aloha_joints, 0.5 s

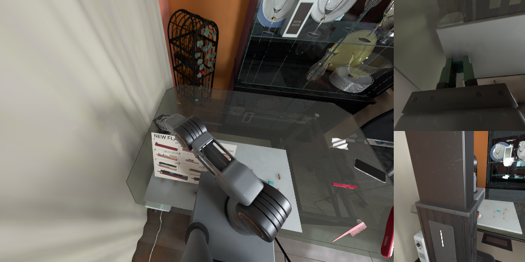R joints -54 76 58 1 47 -130, 387 471 33, 0 0 -100, 7 -100 0, 17. Torso joints 565. Base. Head 12 58. Camera -13 181 831, 53 11 -84, 21 -98 0
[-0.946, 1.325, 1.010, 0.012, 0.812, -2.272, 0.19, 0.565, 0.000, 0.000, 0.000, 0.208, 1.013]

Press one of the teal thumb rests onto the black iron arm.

[-0.884, 1.069, 1.299, 0.015, 0.781, -2.184, 0.00, 0.565, 0.000, 0.000, 0.000, 0.208, 1.013]
